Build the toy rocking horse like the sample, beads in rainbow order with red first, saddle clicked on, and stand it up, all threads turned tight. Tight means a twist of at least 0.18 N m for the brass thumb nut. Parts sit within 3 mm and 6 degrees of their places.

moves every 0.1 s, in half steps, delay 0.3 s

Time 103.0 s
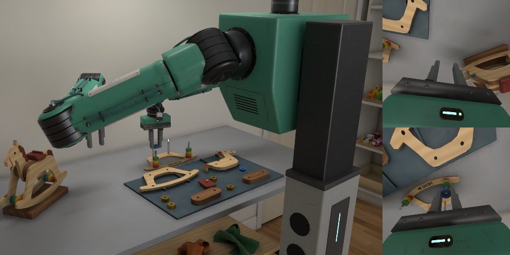C518 R467646635501600500409501459022e554572661 L418627588500600500423500437034e422578494

R501518498
R501518498
R503518500
R503514500
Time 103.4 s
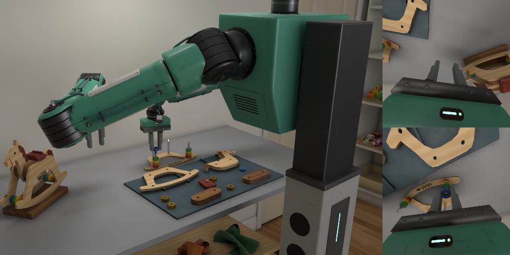C518 R467649635501600500409501459022e554574660 L418627588500600500423500437034e422578494

R503508500
R503504500
hold
hold
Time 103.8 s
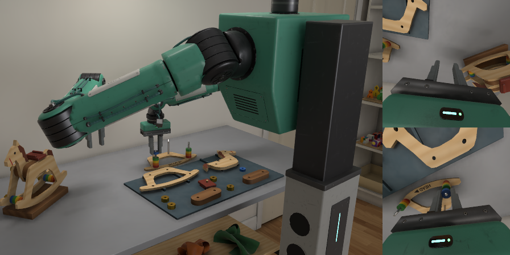C518 R467652635501600500409501459022e554575659 L418627588500600500423500437034e422578494

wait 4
R503498500
hold
hold
hold
